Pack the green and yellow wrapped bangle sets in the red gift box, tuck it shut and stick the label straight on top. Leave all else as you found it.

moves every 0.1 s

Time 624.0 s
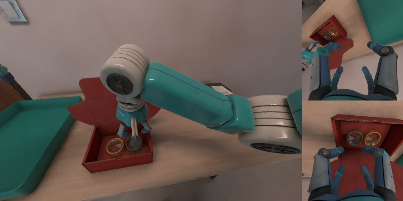C538 R486567309493597524415482549057t500465623i536500624m500536623r464500623e557539286 L420522295515590540409529469082t500552623i544500623m500456623r456500623e369496219 E477538

R521471497501482500500t500512500i487500500m500488500r513500500 L503500507499515501500t500491500i488500500m500512500r512500500
R522475497501482500500t500503499i495500499m500495499r505500499 L503500507499515501500t500491500i488500500m500512500r512500500
R522476497501482500500t500507498i489500497m500489497r511500497 L503500507498515501500t500492500i488500500m500512500r512500500
R521477496500481500500t500501500i498500500m500498500r502500500e526487520 L503501507498515502500t500488500i489500500m500511500r511500500
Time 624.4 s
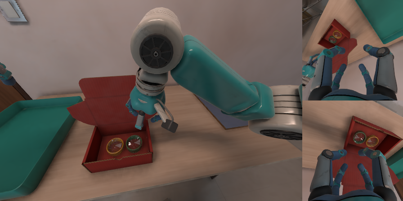C538 R495556308486597522405481523038t500474622i525500622m500525622r475500622e566537291 L421523298522592534404527490058t500541623i530500623m500470623r470500623e370495223 E477538

R521478496500481501500t500504500i495500499m500495499r505500499e530478529 L503501507499514502500t500488500i494500500m500506500r506500500
R521479498501481501500t500500501i500500501m500500501r500500501e531472532 L503500507499514501500t500488500i495500500m500505500r505500500
R519480500501481500500t500501500i497500500m500497500r503500500e530469530 L503500507498515501500t500496499i494500498m500506498r506500498
R516482502500481500500t500505499i492500498m500492498r508500498e528465528 L503500507498515501500t500487495i479500491m500521491r521500491
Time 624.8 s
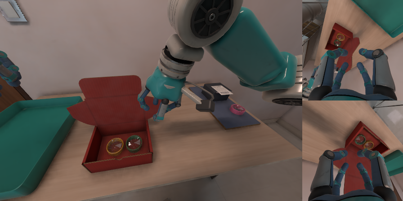C538 R504547307479596518402480495035t500475623i523500623m500523622r477500623e579525304 L423524301526593526404524511039t500529623i523500622m500477622r477500622e371494227 E477538

R514485504500482500500t500502500i498500500m500498500r502500500e526469521 L503500507499515501500t500496500i498500500m500502500r502500500
R513487507500482501500t500500501i502500501m500502501r498500501 L503500507499515501500t500490497i489500495m500511495r511500495
R511487509501481501500t500498501 L503501507499514501500t500503502i510500504m500490504r490500504
R509489511501481501500 L503502508499514501500t500502502
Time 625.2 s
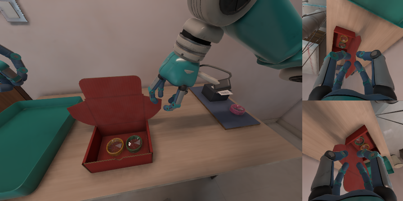C538 R509542311474596512408479467033t500476623i523500623m500523623r477500623e590514311 L424525305530594518408523531026t500522622i517500621m500483621r483500621e374493233 E477538

R507491512501481500500 L503502508498515502500
R506492514501482500500r499500500 L504504509498515502500
R505492516501482501500 L504506510499515501500
R505493516500481501500 L505511512499514501500
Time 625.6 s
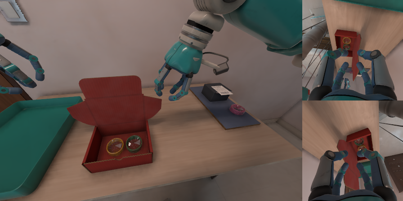C538 R511539317471595505421479443034t500476623i524500623m500524623r476500623e596507313 L425528309531595509417522551035t500525623i524500623m500476623r476500623e378492239 E477538

R504494516500481501500 L505516514499512501500
R503496517501481501500 L504520514500508501500
R502500518501482500500 L504523513500504501500
R498510519501486500500 L504524512
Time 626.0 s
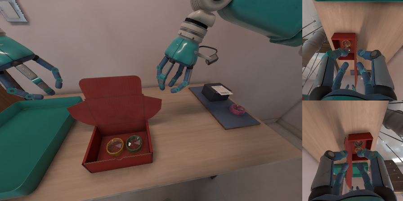C538 R512539325470595497439478424034t500476623i524500623m500524623r476500623e598503315 L428538315531595504423522559035t500525624i524500623m500476623r476500623e383495245 E477538

R494518519501490501500 L504523512
R493519514 L503519510
R495515508 L502513506
R497508503 L501505502
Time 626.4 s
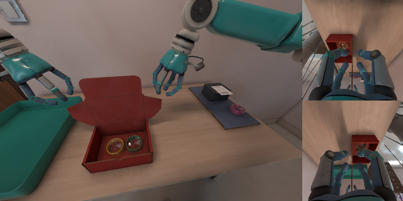C538 R510547331469595495444478420034t500476623i524500623m500524623r476500623e595505314 L429545319530595504422522559035t500525624i524500623m500476623r476500623e388498248 E477538

L500500500
hold
hold
hold
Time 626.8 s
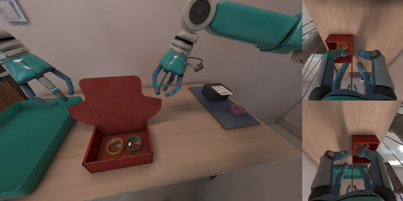C538 R509547331469595496444478420034t500476623i524500623m500524623r476500623e595505314 L428545319530595505422522559035t500525624i524500623m500476623r476500623e388498248 E477538

hold
R501498499 L501498499
hold
R501498499
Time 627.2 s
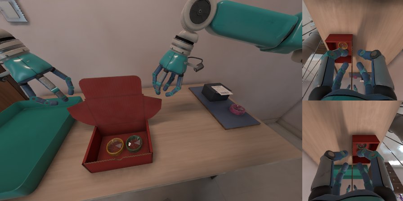C538 R509547331469595496444478420034t500476623i524500623m500524623r476500623e595505314 L429545319530595505422522559035t500525624i524500623m500476623r476500623e388498248 E477538

hold
hold
Re498505498
Re495516493
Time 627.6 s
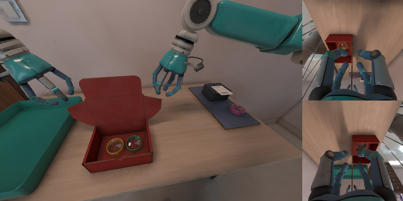C538 R509547331469595496444478420034t500476623i524500623m500524623r476500623e595506314 L429545319530595505422522559035t500525624i524500623m500476623r476500623e388498248 E477538

Re491526488
Re487529485
R500498500e485529484
Re483528483
